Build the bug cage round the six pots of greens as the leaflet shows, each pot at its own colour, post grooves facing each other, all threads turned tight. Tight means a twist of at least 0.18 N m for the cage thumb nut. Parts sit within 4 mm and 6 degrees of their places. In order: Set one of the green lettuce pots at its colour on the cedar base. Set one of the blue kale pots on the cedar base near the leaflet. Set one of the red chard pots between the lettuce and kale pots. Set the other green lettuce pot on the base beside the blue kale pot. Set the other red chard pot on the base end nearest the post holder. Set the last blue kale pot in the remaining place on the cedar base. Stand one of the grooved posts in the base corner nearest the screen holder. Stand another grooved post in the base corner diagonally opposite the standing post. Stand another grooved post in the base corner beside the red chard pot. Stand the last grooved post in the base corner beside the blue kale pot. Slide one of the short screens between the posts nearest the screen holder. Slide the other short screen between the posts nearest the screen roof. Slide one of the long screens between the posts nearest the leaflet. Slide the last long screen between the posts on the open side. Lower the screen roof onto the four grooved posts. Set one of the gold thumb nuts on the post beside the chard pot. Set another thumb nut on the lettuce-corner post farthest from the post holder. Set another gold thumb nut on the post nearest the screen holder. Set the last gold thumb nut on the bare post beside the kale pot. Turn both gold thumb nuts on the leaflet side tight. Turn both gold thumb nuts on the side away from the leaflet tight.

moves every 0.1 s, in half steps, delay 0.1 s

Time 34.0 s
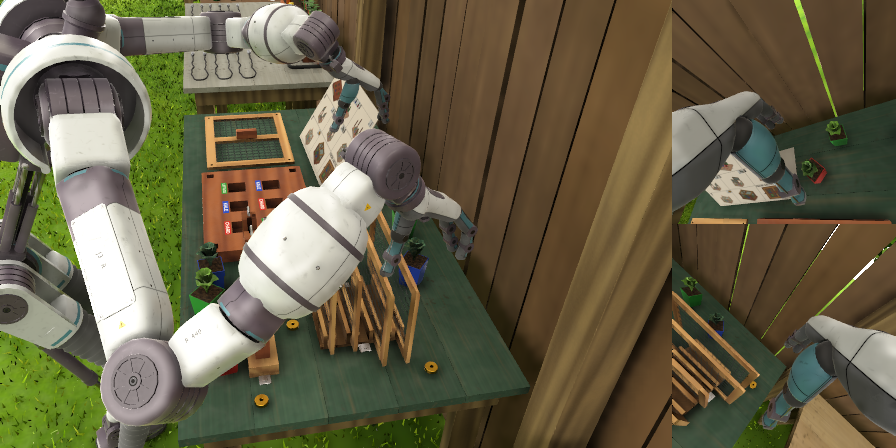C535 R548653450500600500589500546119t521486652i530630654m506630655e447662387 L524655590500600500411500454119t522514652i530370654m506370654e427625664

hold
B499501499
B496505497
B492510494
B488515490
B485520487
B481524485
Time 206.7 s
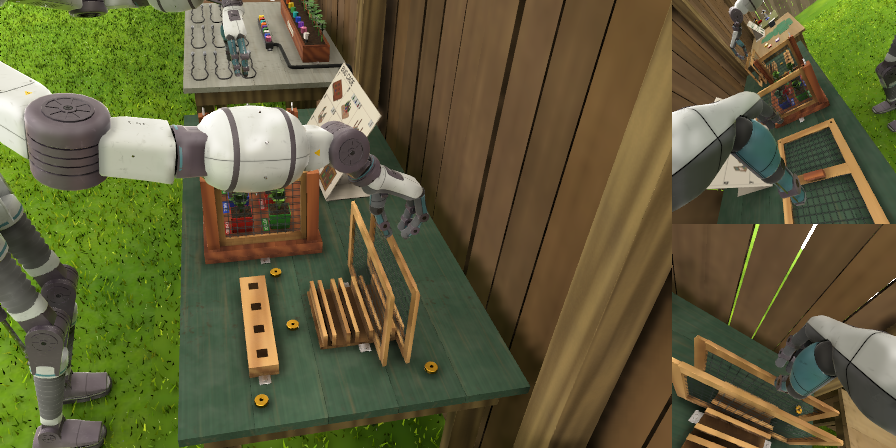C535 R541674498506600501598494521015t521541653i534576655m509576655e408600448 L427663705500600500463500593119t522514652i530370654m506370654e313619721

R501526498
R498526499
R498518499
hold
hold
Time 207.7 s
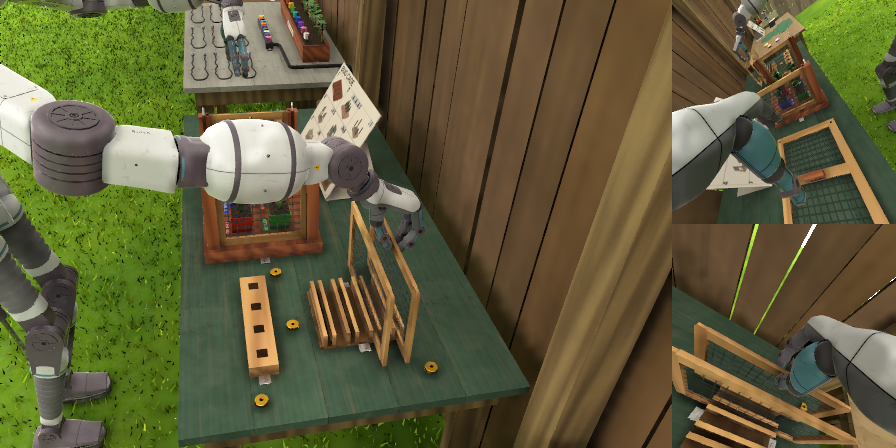C535 R541680498506600501598494521006t521544653i534570655m509571655e408604449 L428663705500600500463500593119t522514652i530370654m506370654e313619721

Rt500504499m500498499
Rt501512496i499495498m500496497
Rt502520493i498493497m499494496
Rt502520493i498491497m499493496
Rm499492496
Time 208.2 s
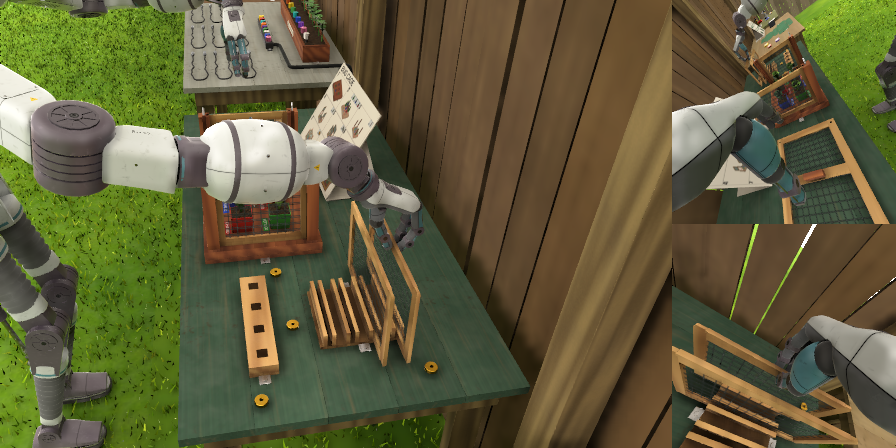C535 R541680498506600501598494521003t521546653i534569655m509569654e408604449 L428663705500600500463500593119t522514652i530370654m506370654e313619721

hold
hold
Ri498491496
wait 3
R498478499
R499454502
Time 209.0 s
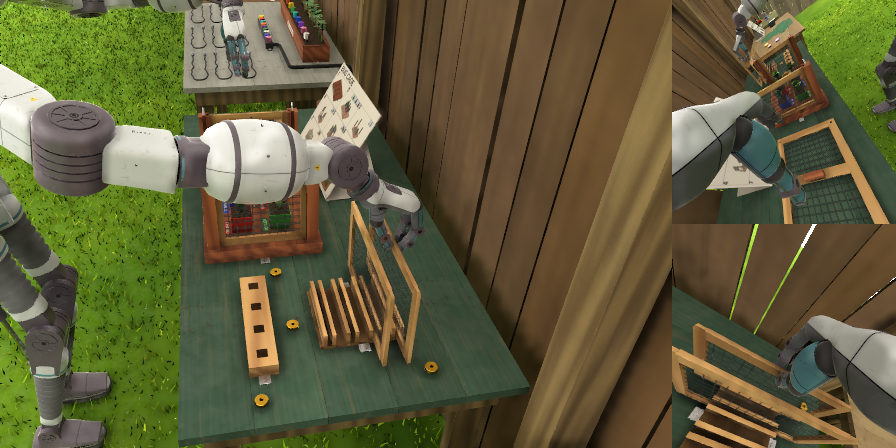C535 R541680498506600501598494521003t521546653i534568654m509569654e408604449 L428663705500600500463500593119t522514652i530370654m506370654e313619721

R499438514
R495440534
R492438561e511470508
R491436583e517468517
R487438595e518472526
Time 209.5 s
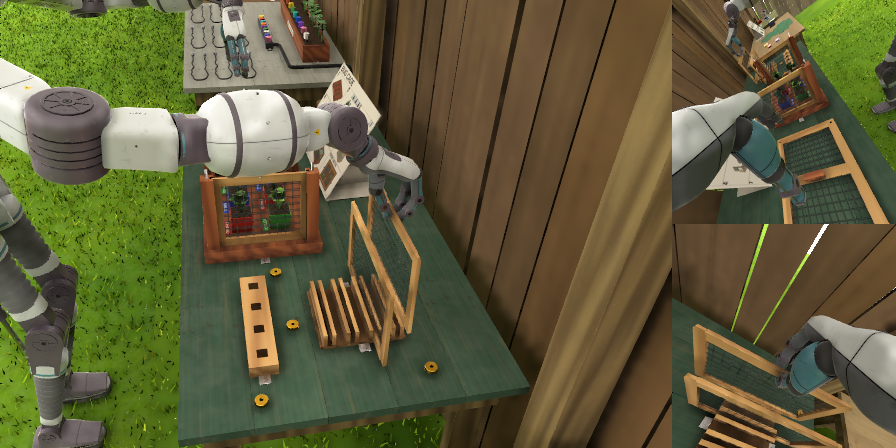C535 R540663507507600501598493521003t521546653i534568654m509569654e409598448 L427663705500600500463500593119t522514652i530370654m506370654e313619721

R485444595e519478529
R484438593502500501500e520476530
R481440590e520476530
R478438591e519474531
R474438593e518474533
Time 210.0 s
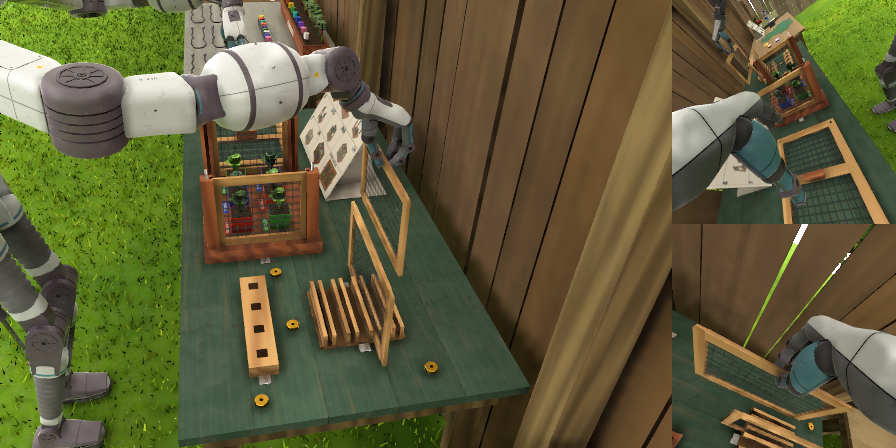C535 R536647533506600502598493521003t521546653i534568654m509569654e414591455 L428663705500600500463500593119t522514652i530370654m506370654e313619721

R469436589e518474530
R463440587e518474530
R460442585e515474531
R456440584e514472532
R448448584e513474529
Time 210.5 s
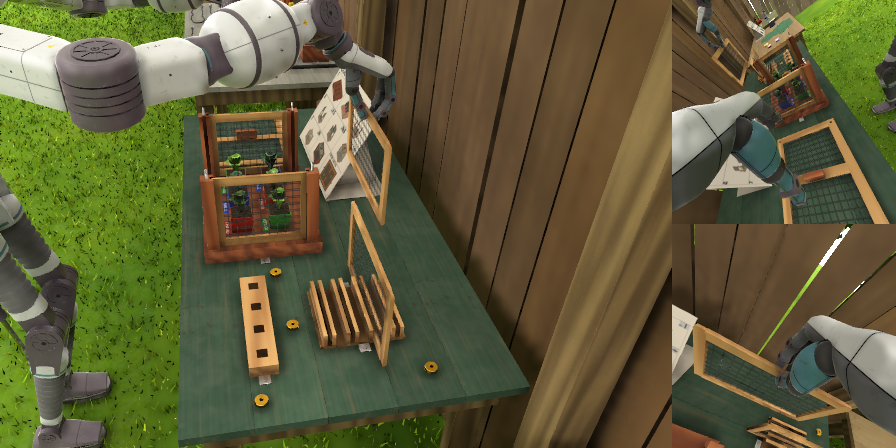C535 R526630557507600502598493520003t521546653i534568654m509569654e418584463 L428663705500600500463500593119t522514652i530370654m506370654e313619721

R441460583499500502500
R435462581
R432460579
R427466576e509478529
R424468573e509476532
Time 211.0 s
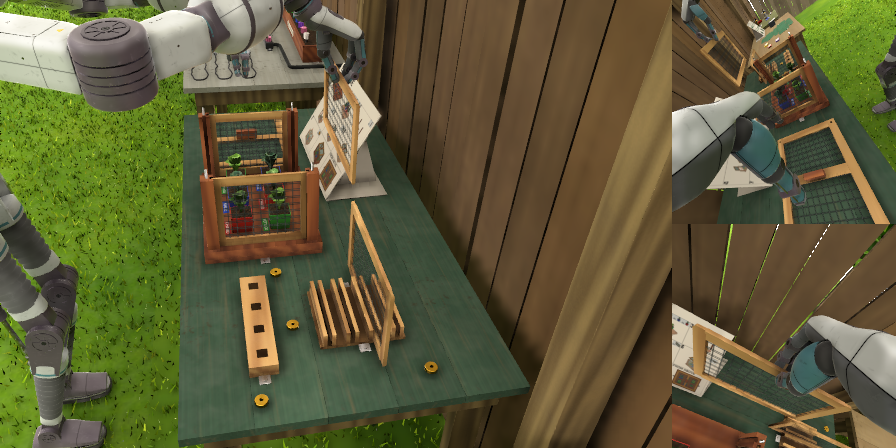C535 R509619579507600502598493520003t521546653i534568654m509569654e421579471 L428663705500600500463500593119t522514652i530370654m506370654e313619721

R421468574499498502500e508480533
R421480571e510486534
R432496559e510494530
R448508544e508500523
R471508523
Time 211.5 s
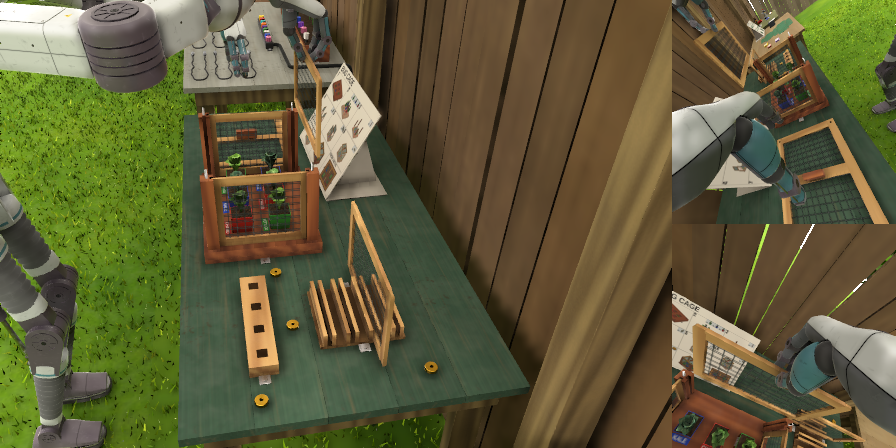C535 R489615597507600501598493521003t521546653i534568654m509569654e423574479 L427663705500600500463500593119t522514652i530370654m506370654e313620721

hold
hold
hold
R502510504500502500500
R504520508500504500500
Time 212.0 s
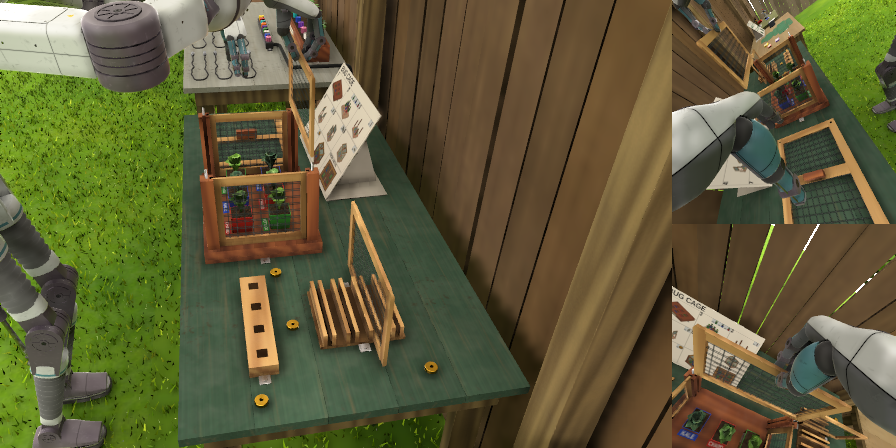C535 R487615599507600502598493521003t521546653i534568654m509569654e424575481 L428663705500600500463500593119t522514652i530370654m506370654e313619721

R502528507
R500524503
R500514500
hold
hold
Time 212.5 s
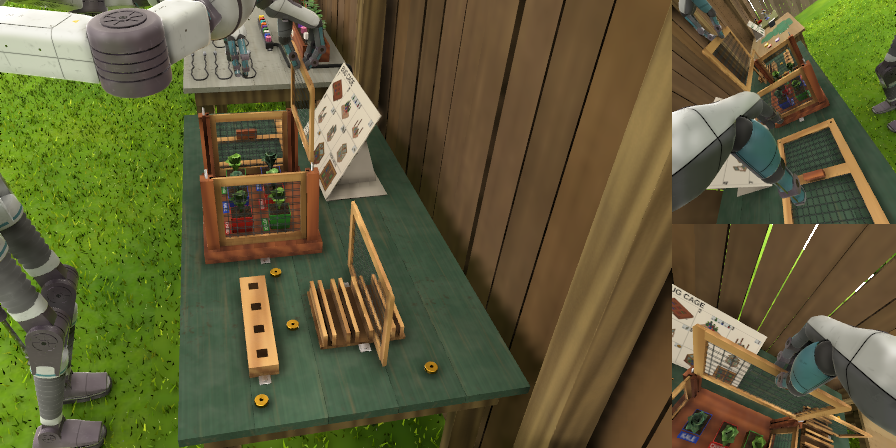C535 R487621600507600501598493519003t521546653i534568654m509569654e424578482 L428663705500600500463500593119t522514652i530370654m506370654e313619721

hold
R498502499
Rt503519493m500493497
hold
hold
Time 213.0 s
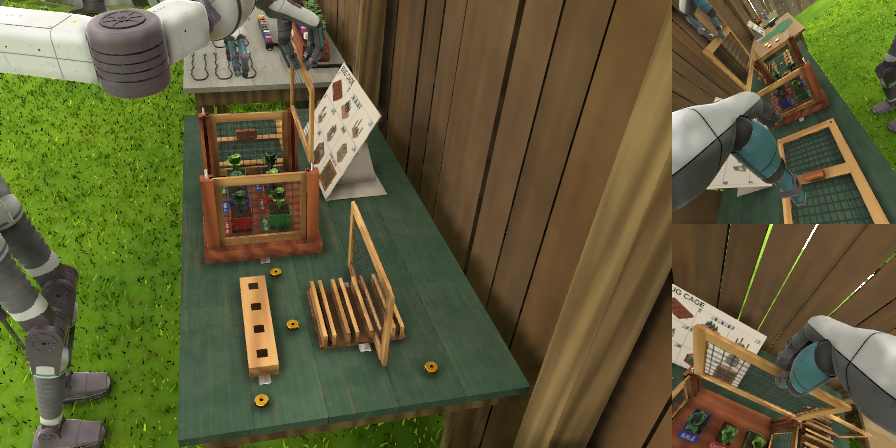C535 R487621600507600501598493519003t521546653i534568654m509569654e424578482 L428663705500600500463500593119t522514652i530370654m506370654e313619721

hold
R501500498
hold
hold
R500500500
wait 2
R502506501500502500500
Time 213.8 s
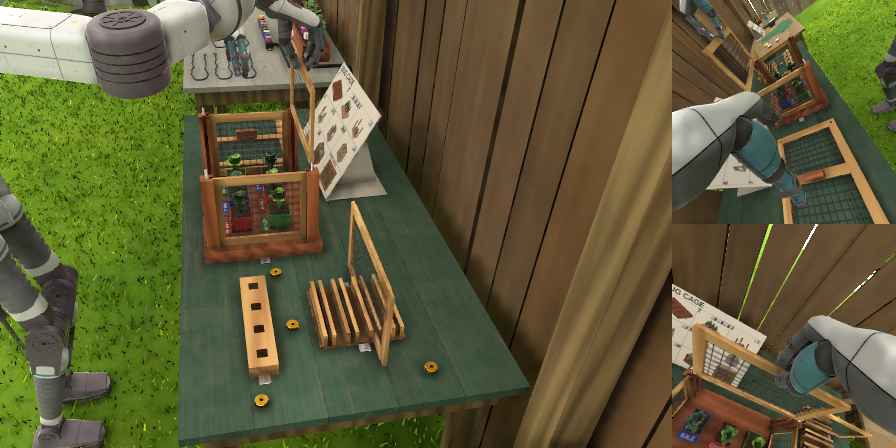C535 R487621599507600501598493519003t521546653i534568654m509569654e424578481 L428663705500600500463500593119t522514652i530370654m506370654e313619721

R503512500
R503516500
R501514498
R500514500
R500514500
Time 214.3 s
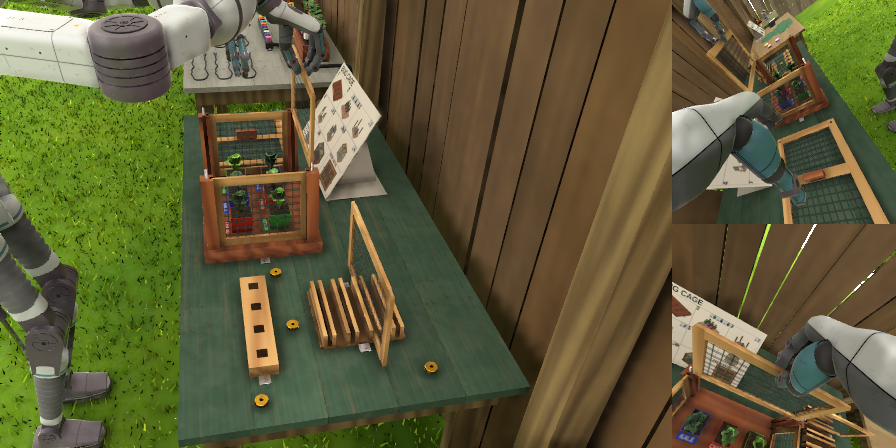C535 R488625599507600501598493518003t521546653i534568654m509569654e424580482 L428663705500600500463500593119t522514652i530370654m506370654e313619721

R500510500
hold
hold
R498528499e498506499
R498560499e498522499
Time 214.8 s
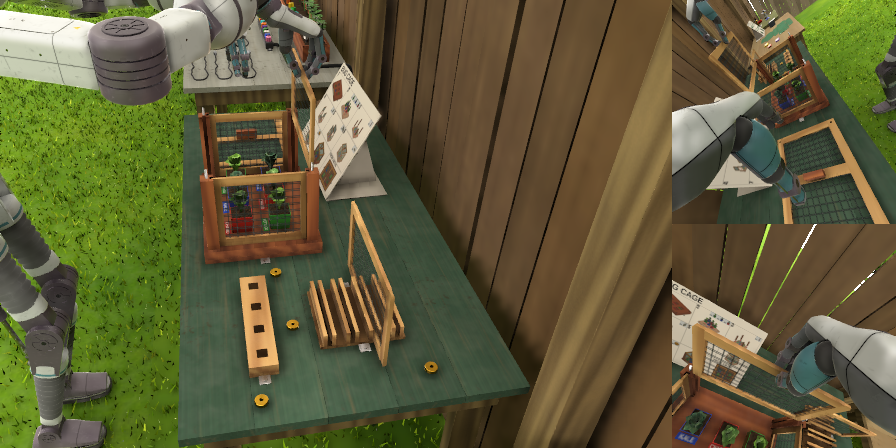C535 R488627599507600502598493518003t521546653i534568654m509569654e424581482 L428663705500600500463500593119t522514652i530370654m506370654e313619721

R500582500e498538499
R500586500e497544500
R499588502e496544502
R499588502500500497500e496544502
R497592500e495546504
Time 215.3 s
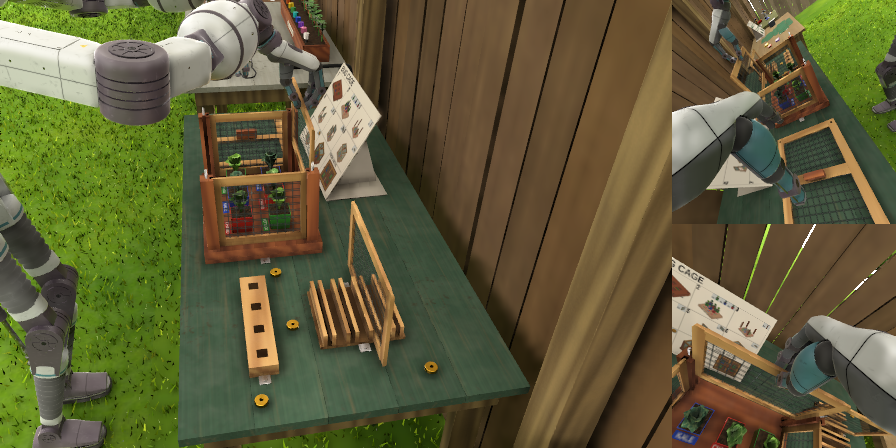C535 R488649599507600501598493518003t521546653i534568654m509569654e423590482 L428663705500600500463500593119t522514652i530370654m506370654e313619721

R497588500e495544504
R499574502e494536505
R498566499e495532504
R500546500e496524502
R498534499e496518502
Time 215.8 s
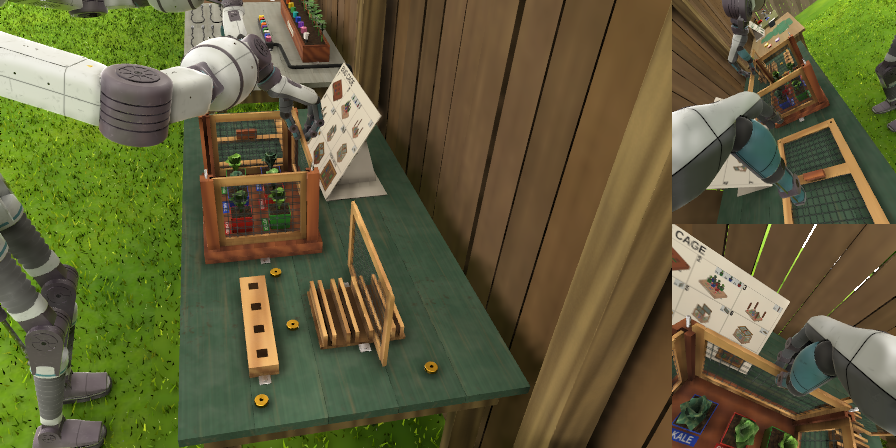C535 R487670599507600501598493519003t521546653i534568654m509569654e422601483 L428663705500600500463500593119t522514652i530370654m506370654e313619721

R500516500
hold
R498504499
hold
hold
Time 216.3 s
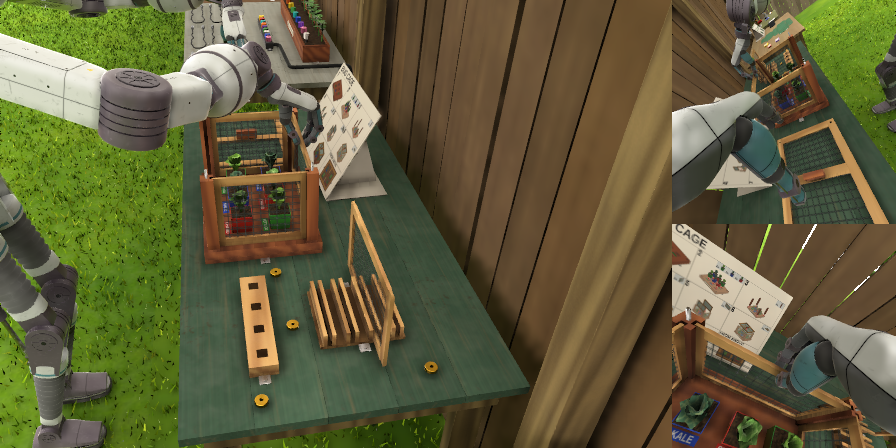C535 R487673600508600501598492519003t521546653i534568654m509569654e422603483 L427663705500600500463500593119t522514652i530370654m506370654e313619721

Rt503514495i498493497m499494497
Rt501505499i499498499m500498499
Rt500499500i500501500m500501500
hold
Rt500499500i500501500m500501500
Ri500501500m500501500
Rt500498500i500503500m500503500
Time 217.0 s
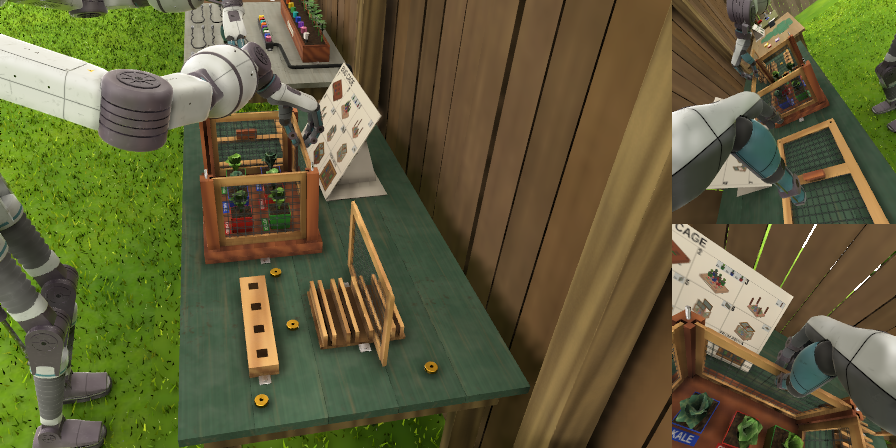C535 R487673599507600501598492519007t521544653i534570655m509571655e422603483 L428663705500600500463500593119t522514652i530370654m506370654e313619721

R500500500t500494500i500506500m500506500
Rm500505500
Rt500497500
hold
Rt500501500
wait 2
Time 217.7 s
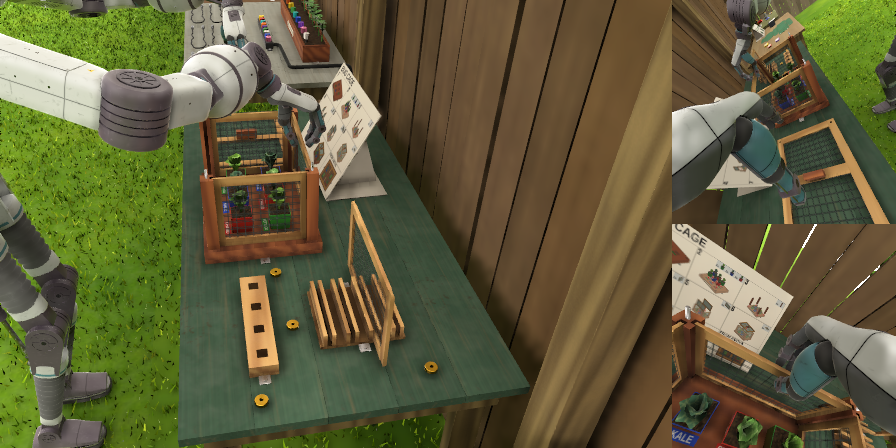C535 R487673599507600501598492519018t521539653i534576655m509577655e422603483 L428663705500600500463500593119t522514652i530370654m506370654e313619721

R502470497
R505442486t500501500i500499500m500499500
R517434460t501503499m500498499e498462462
R526448430t500501500m500499500e491464441
R536464407e483474428
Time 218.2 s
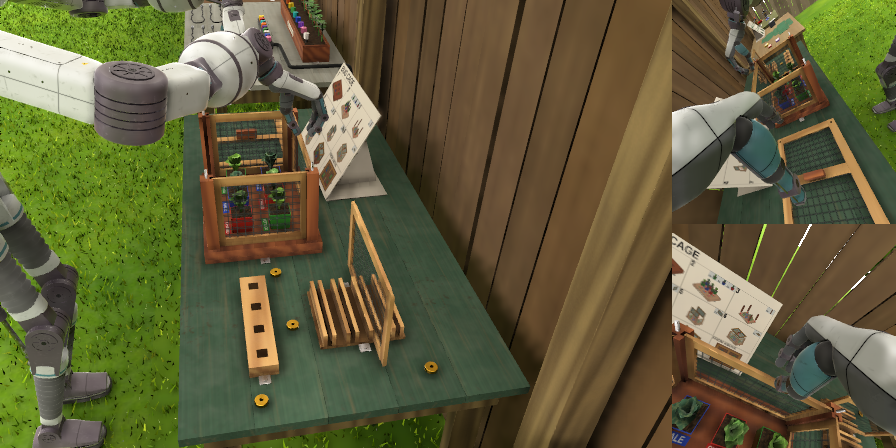C535 R490663594508600501598492519015t522541653i534576655m509576654e422598479 L427663705500600500463500593119t522514652i530370654m506370654e313619721

R541474401e478480425
R540482398e474484427
R540484398e472486430
R542486399e471486434
R542496399e472490440
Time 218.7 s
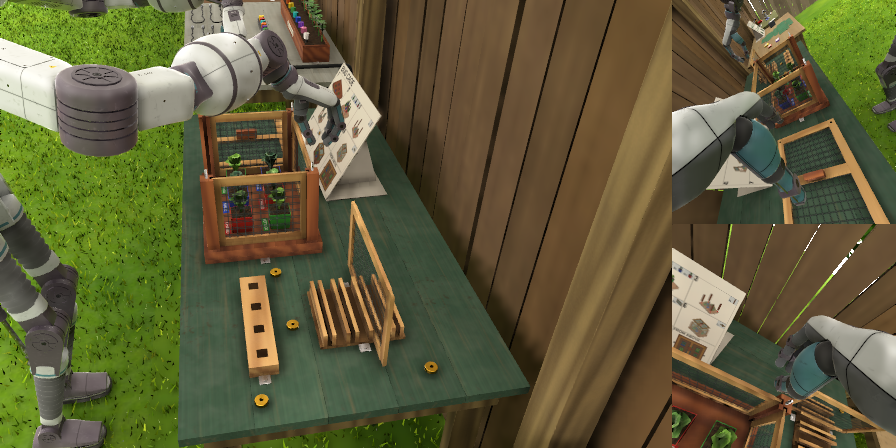C535 R500656566507600501598492519015t521540653i534576655m509576655e416593460 L428663705500600500463500593119t522514652i530370654m506370654e313619721

R541508401502500501500e471496444
R542512399e471498449
R542518399e472500454
R539522400e474504458
R538524401e476504462
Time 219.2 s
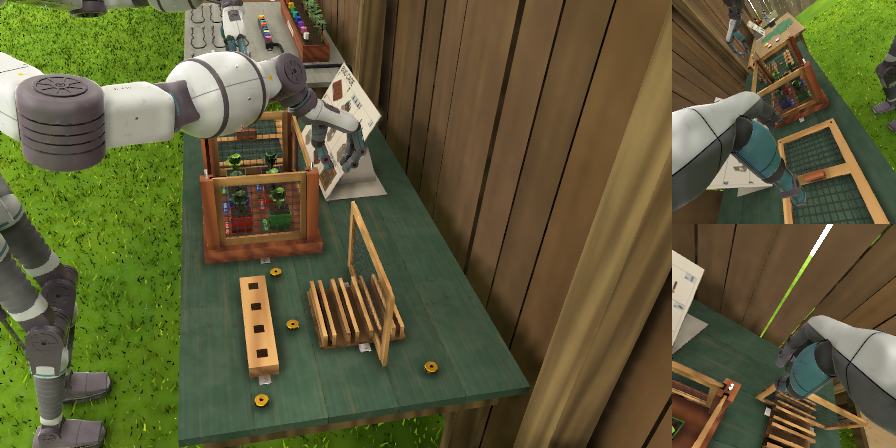C535 R511659539507600501598493519015t521540653i534576655m509576655e408591446 L428663705500600500463500593119t522514652i530370654m506370654e313619721

R539522402e478504466
R541520401e478502472
R541522401e481504476
R542520399501498498500e483504480
R539526402e486506485
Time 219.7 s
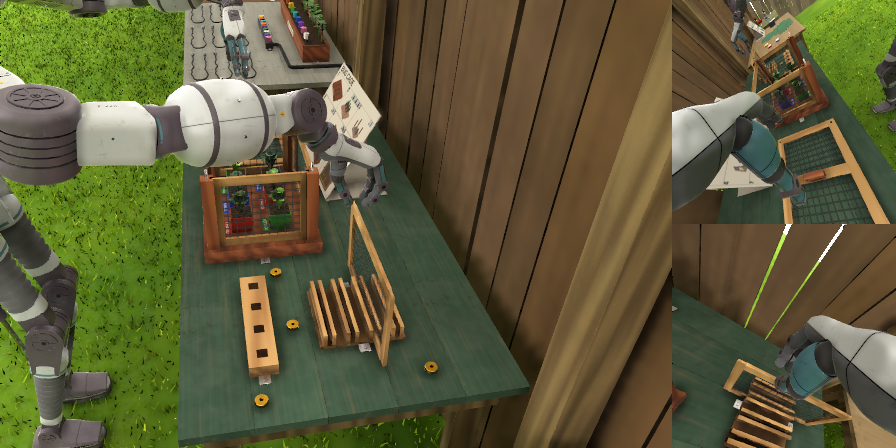C535 R522665512506600501598494519015t521540653i534576655m509576655e402592437 L428663705500600500463500593119t522514652i530370654m506370654e313619721

R534518416e491504488
R525514439
R512508467
R505500489
hold
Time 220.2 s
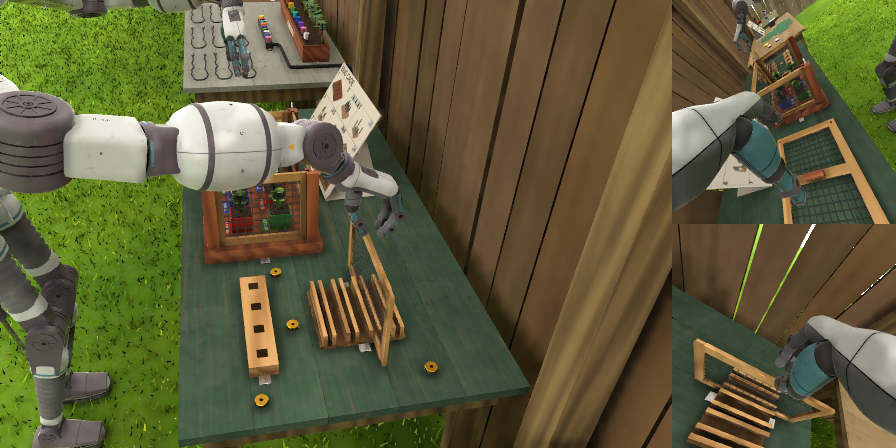C535 R529669495506600502598493520015t521540653i534576655m509576655e400594435 L428663705500600500463500593119t522514652i530370654m506370654e313619721

hold
hold
hold
R500516503498500499500
R499532504
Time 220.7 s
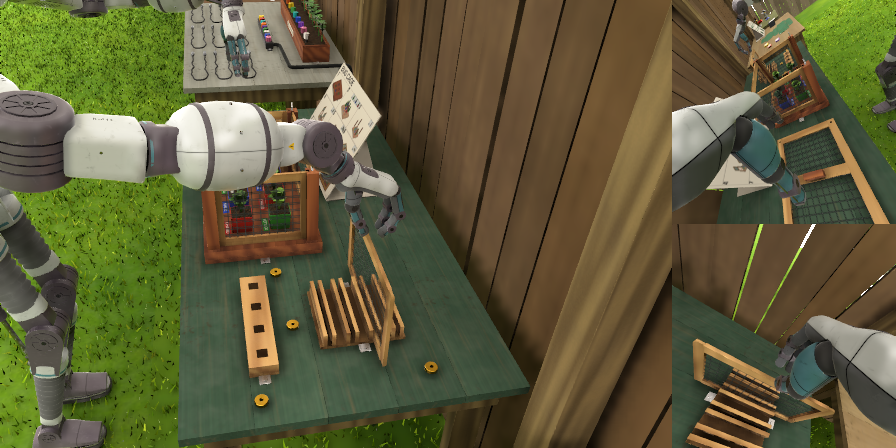C535 R529669495507600502598493520015t521540653i534576655m509576655e400594435 L428663705500600500463500593119t522514652i530370654m506370654e313619721

R500540503
R502536501
R500530500
R500526497
hold
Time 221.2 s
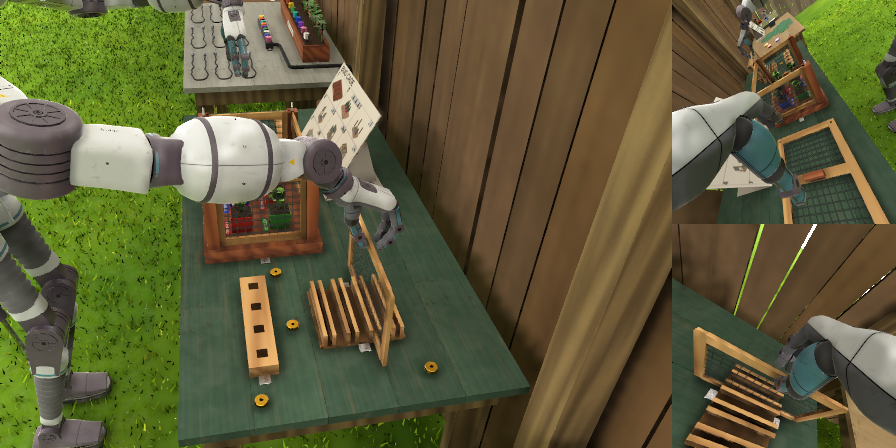C535 R529679496507600501598493520015t521540653i534576655m509576655e401598437 L428663705500600500463500593119t522514652i530370654m506370654e313619721

R500504500500498500500
hold
Rt500501500i500498500m500498500
Rt500504500i500495500m500495500
Rt500504500i500495500m500495500
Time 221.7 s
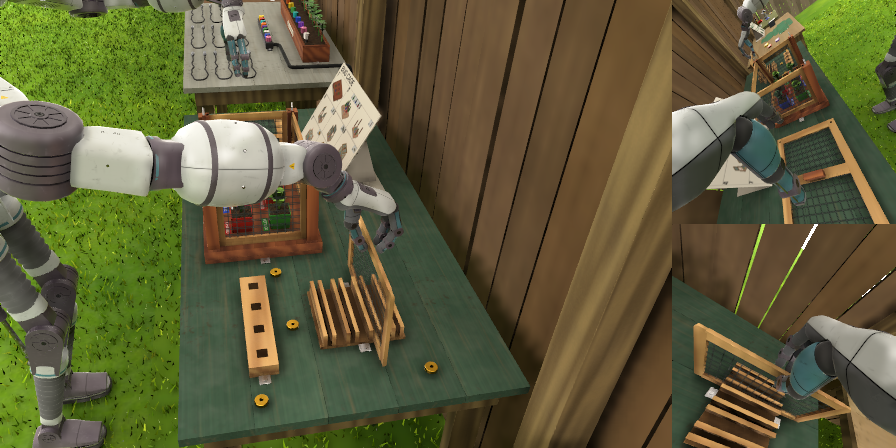C535 R529680496507600501598493521014t521541653i534575655m509575655e401599437 L427663705500600500463500593119t522514652i530370654m506370654e313619721

R500500500t500504500i500495500m500494500
Rt500504500i500495500m500494500
Rt500499500i500494500m500499500
Rt500504499i499498499m499498499
Rt501512496i499496498m499495497
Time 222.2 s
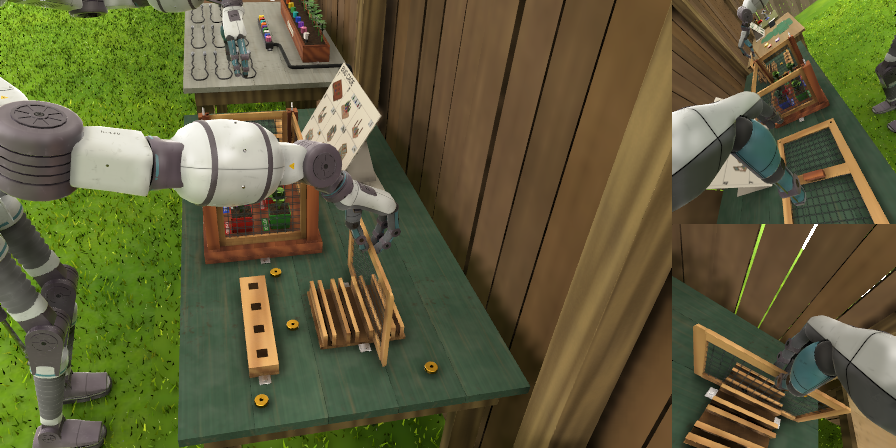C535 R529680496507600501598493521006t521542654i534568655m509569655e401599437 L427663705500600500463500593119t522514652i530370654m506370654e313619721

Rt502520494i498494497m499492496
Rt502519494i498492497m499492496
Rt502519494i498491497m499491496
hold
hold
R500480500i498491496
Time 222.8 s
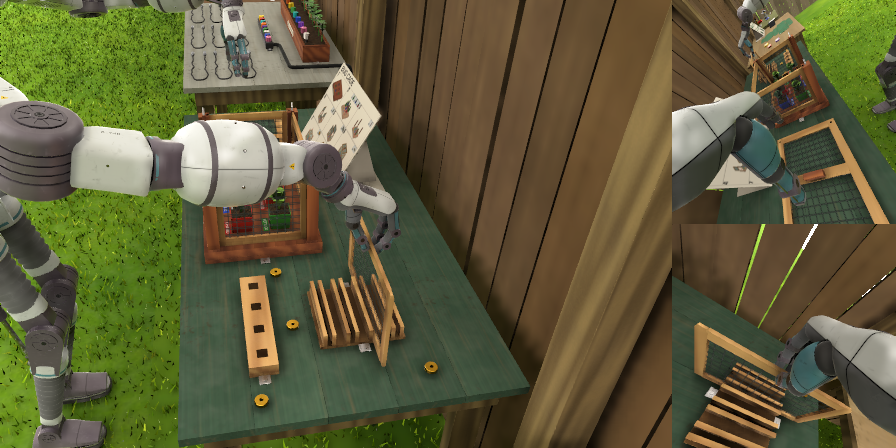C535 R529680496507600501598493521003t521546653i534569655m509569655e401599437 L428663705500600500463500593119t522514652i530370654m506370654e313619721

R499458502e499476492
R496438505
R490432507
R481418516
R476404522
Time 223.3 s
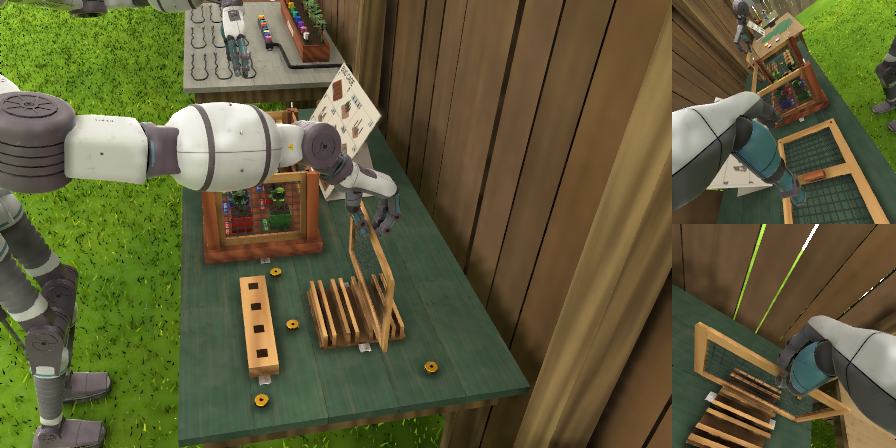C535 R528669497507600501598493521003t521546653i533569654m509569655e400594434 L428663705500600500463500593119t522514652i530370654m506370654e313619721

R472398524e489456482
R470400528e492456484
R470400528e492460487
R467404528e493466490
R469398529e495464494
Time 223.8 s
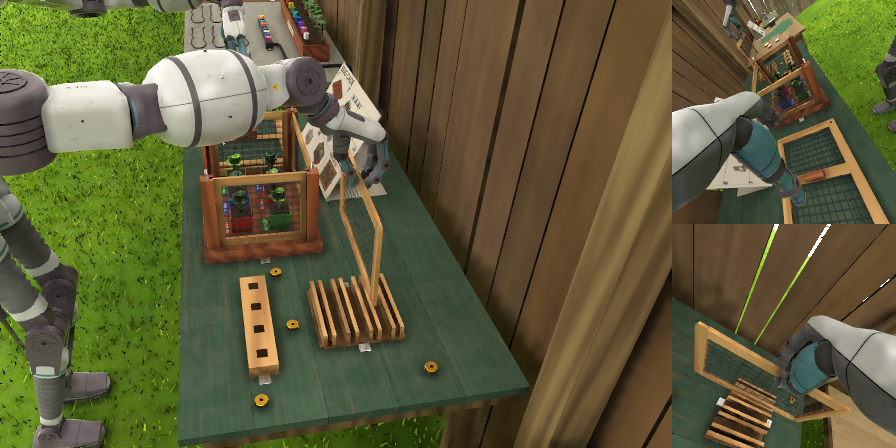C535 R521642503507600501598493520003t521546653i533569654m509569655e397583429 L427663705500600500463500593119t522514652i530370654m506370654e313620721

R466400530e496464495
R461408533e498468496
R455414541e498470499
R444432553e498474499
R431454564e498480499
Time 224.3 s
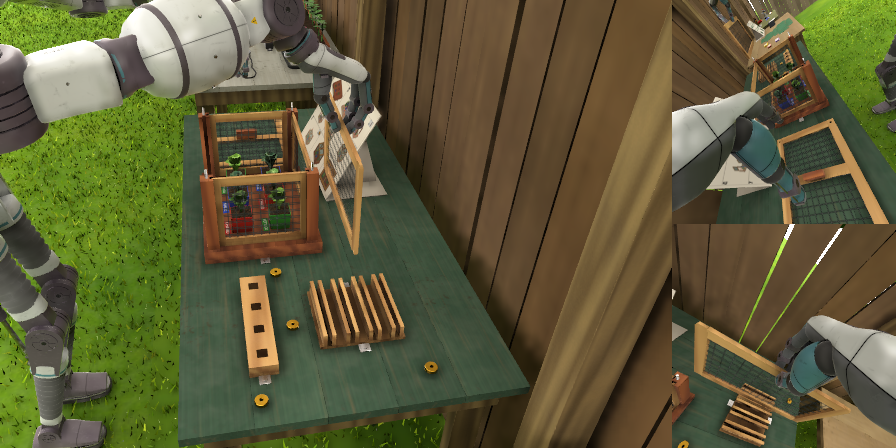C535 R510616512508600501598492520003t521546653i533569654m509569655e395574427 L428663705500600500463500593119t522514652i530370654m506370654e313619721

R422482569e502490501
R421490571
R421500571
R420504572
R420502572e514492518
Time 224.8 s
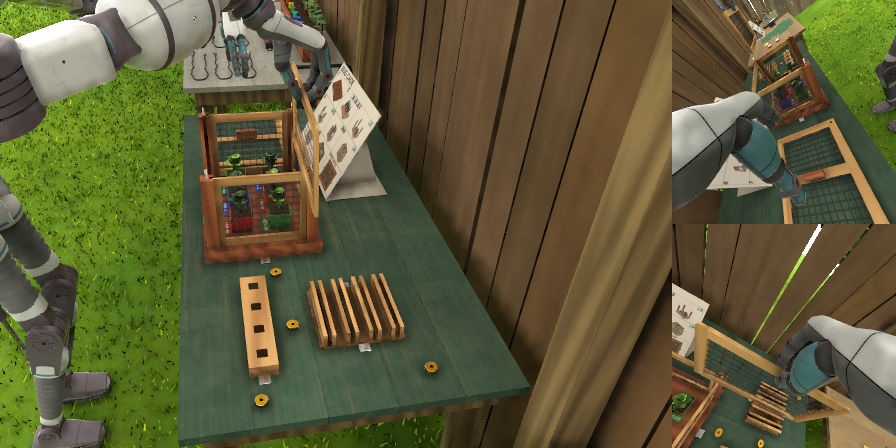C535 R490610530508600501598492520003t521546653i533569654m509569655e395572427 L427663705500600500463500593119t522514652i530370654m506370654e313619721

R421502571498500503500e518488523
R421504571e521492525
R420506572e525494531
R421504571e527494535
R421500571e530492540
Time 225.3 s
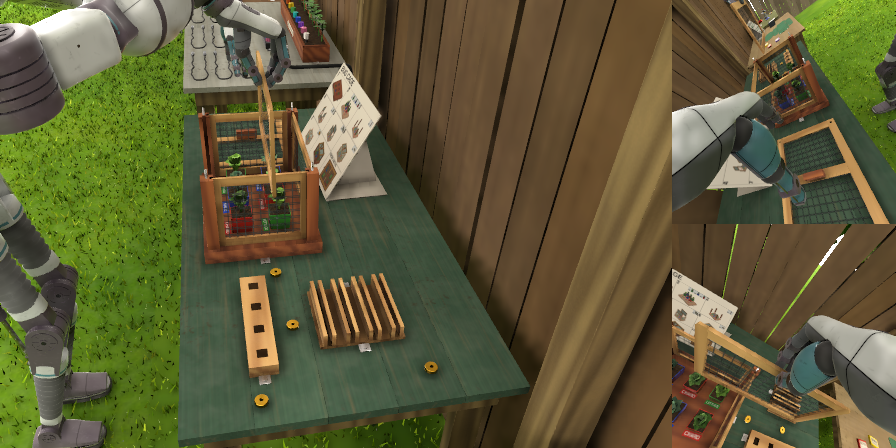C535 R468612550507600501598493520003t521546653i533569654m509569655e400570434 L427663705500600500463500593119t522514652i530370654m506370654e313619721

R420502572e533492546
R420506572e537492552
R421500571e536488559
R421504571e539490566
R420502572e540490574
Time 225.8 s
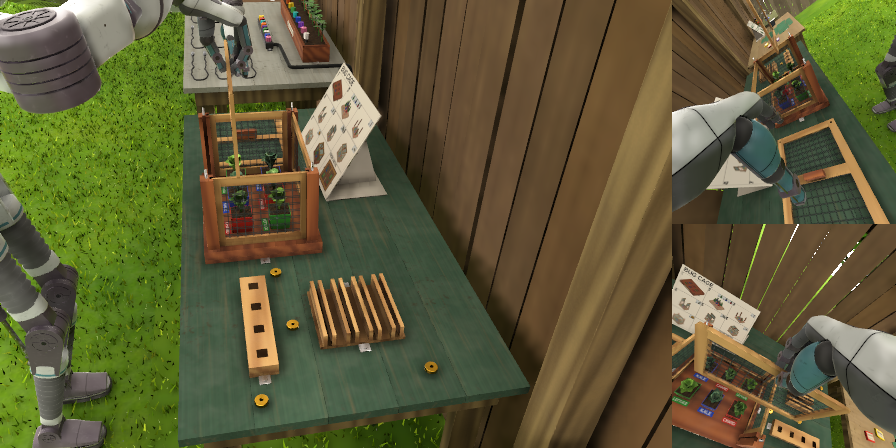C535 R446612569507600501598493520003t521546653i533569654m509569655e409568446 L427663705500600500463500593119t522514652i530370654m506370654e313619721

R422506569e538490577
R435510559
R451512543
R473510523
hold
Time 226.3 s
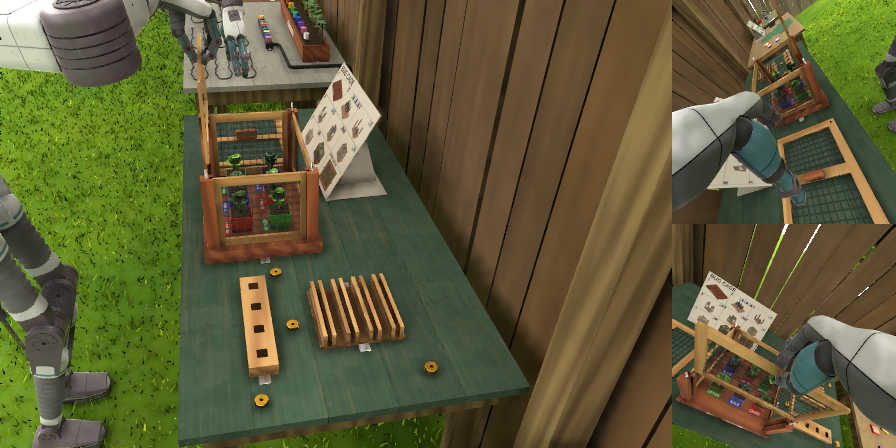C535 R427614586507600501598492520003t521546653i533569654m509569655e418566465 L427663705500600500463500593119t522514652i530370654m506370654e313619721

hold
hold
R500510500
R500522500
R500528500500498500500
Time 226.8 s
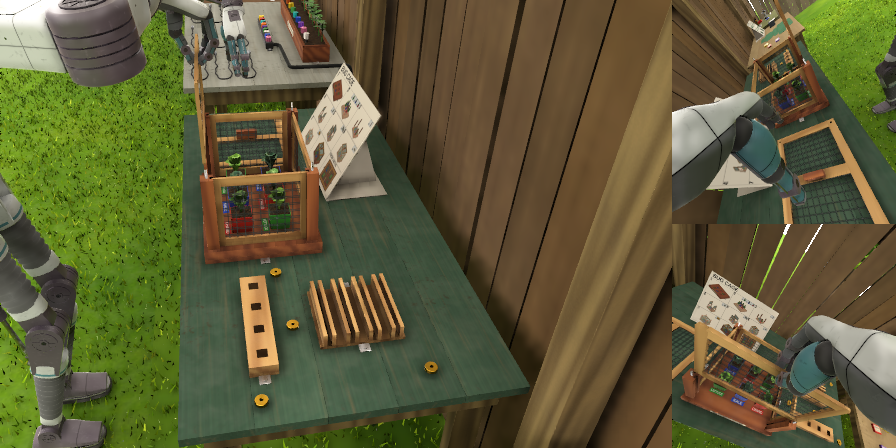C535 R426615586507600501598493520003t521546653i533569654m509569655e419567466 L428663705500600500463500593119t522514652i530370654m506370654e313619721

R501526498
R500514497
Rt501518494
hold
hold
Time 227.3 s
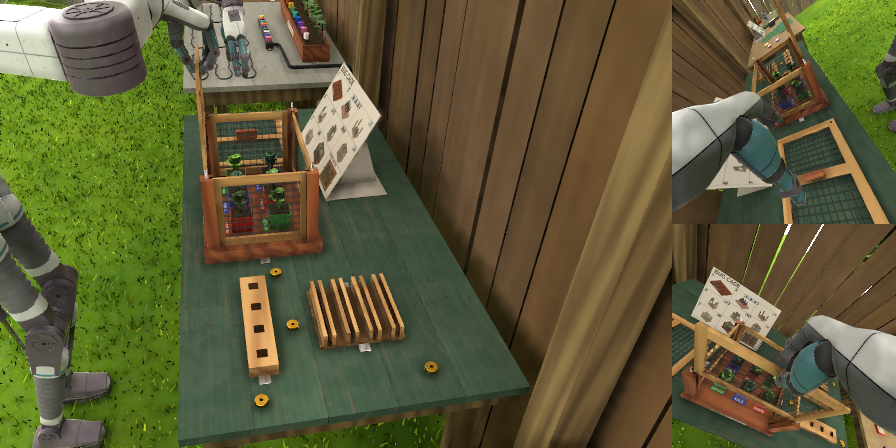C535 R426620586507600501598493521003t521546653i533569654m509569655e419570465 L428663705500600500463500593119t522514652i530370654m506370654e313619721

R500508500
R502514501
R500518500e500502503
R500518500
R500518500
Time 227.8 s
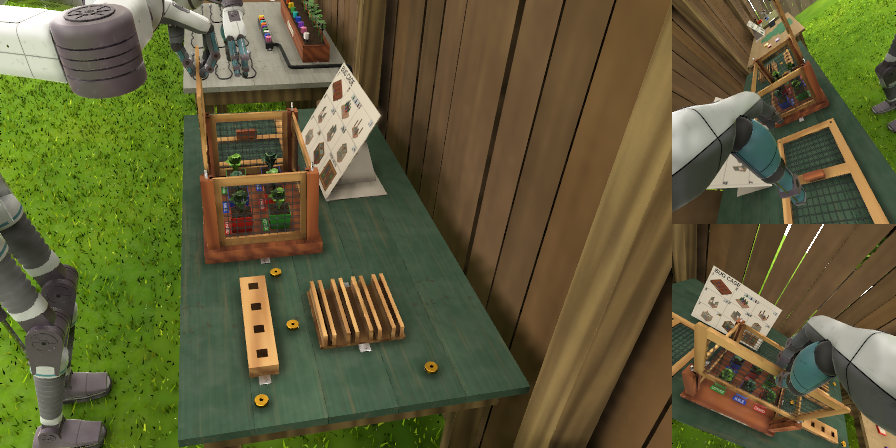C535 R426623586507600501598493521003t521546653i533569654m509569655e419571465 L428663705500600500463500593119t522514652i530370654m506370654e313619721

R500516500
R500510500
hold
hold
hold
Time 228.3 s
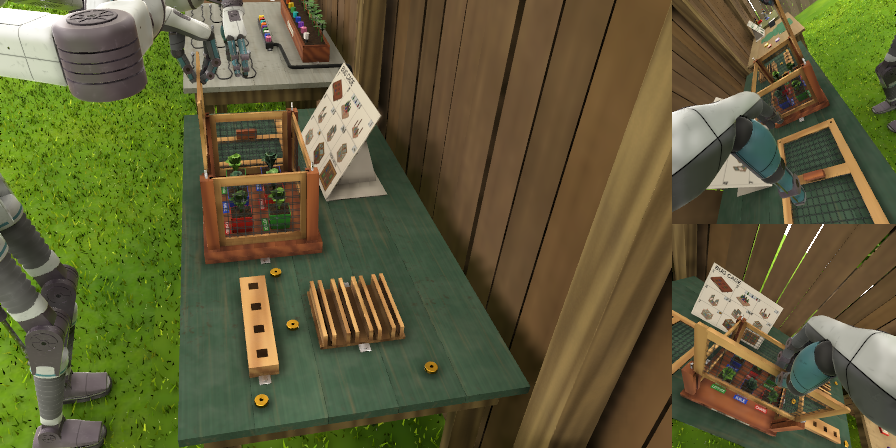C535 R426626586507600502597493521003t521546653i533569654m509569655e419573465 L428663705500600500463500593119t522514652i530370654m506370654e313619721

R500528500
R500558500
R500580500e502542504
R500586500498500499500e501542506
R499590502e498548506
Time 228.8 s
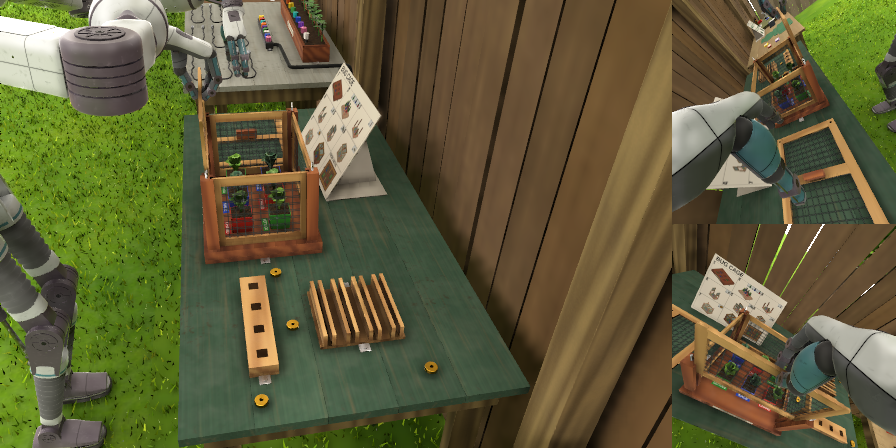C535 R426639586507600501597493521003t521546653i533569654m509569655e419579466 L428663705500600500463500593119t522514652i530370654m506370654e313620721

R499590502e496550505
R497590500e498552503
R498588499e498552503
R500576500e496544505
R500562500501500498500e496534505
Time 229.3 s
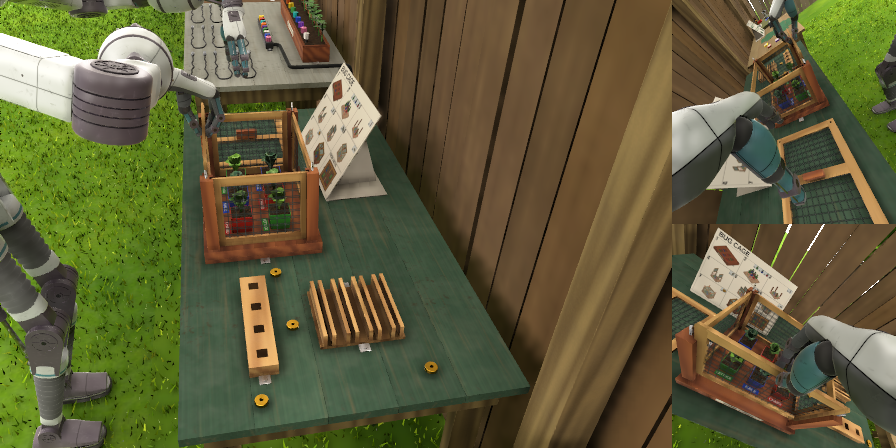C535 R426664587507600500597493521003t521546653i533569654m509569655e419593467 L427663705500600500463500593119t522514652i530370654m506370654e313620721

R500546500e495526504
R498536499e496520502
R500516500
hold
hold
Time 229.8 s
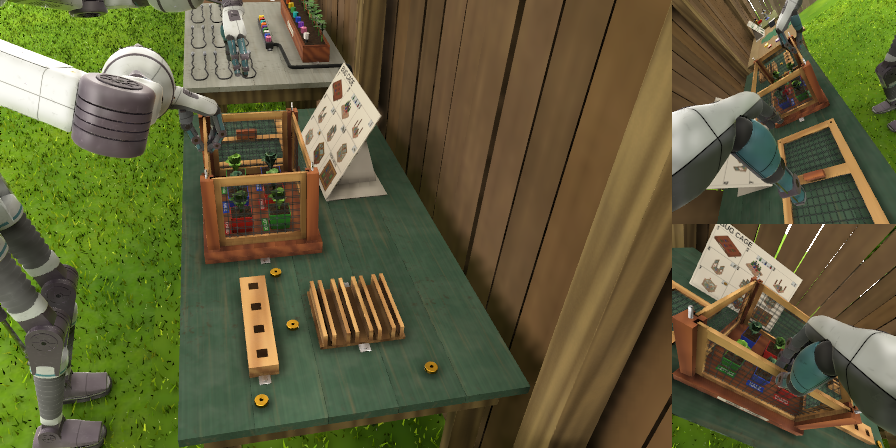C535 R426673587508600501597492521003t521546653i533568654m509569655e418599468 L427663705500600500463500593119t522514652i530370654m506370654e313619721

hold
R500504500t501514496i499493498m500493497
Rt500505499i500498499m500497499
Rt500499500i500501500m500501500
hold
Ri500501500m500501500
Rt500500499i500501500m500501500
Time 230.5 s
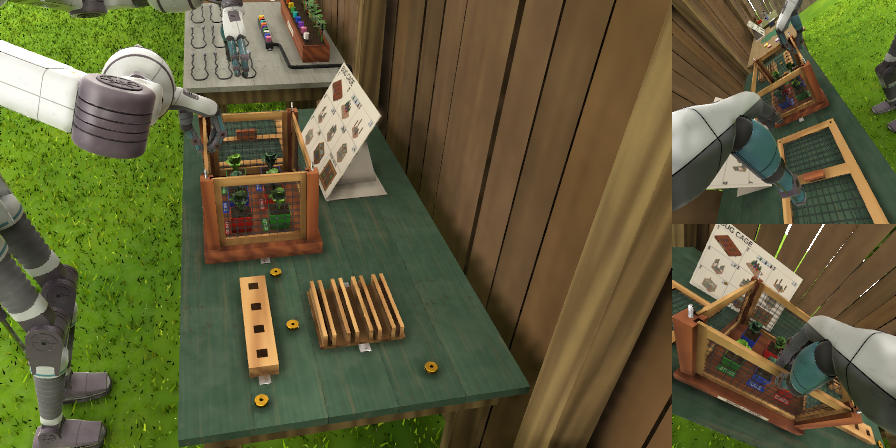C535 R426673587508600501597492521006t521544653i534570655m509570655e418599468 L427663705500600500463500593119t522514652i530370654m506370654e313619721

Rt500497500i500503500m500503500
Rt500494500i500506500m500508500
Rt501495500m500506500
Rt501498500
hold
hold
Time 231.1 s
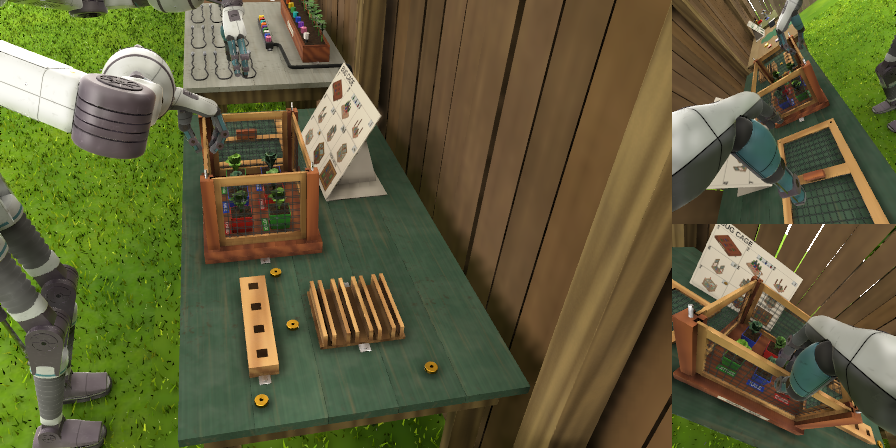C535 R426673587508600501597492521018t521538653i534576655m509577655e418599468 L427663705500600500463500593119t522514652i530370654m506370654e313619721

hold
hold
hold
Li502500500m501500500
Li503500500m502500500
Li503500500m503500500
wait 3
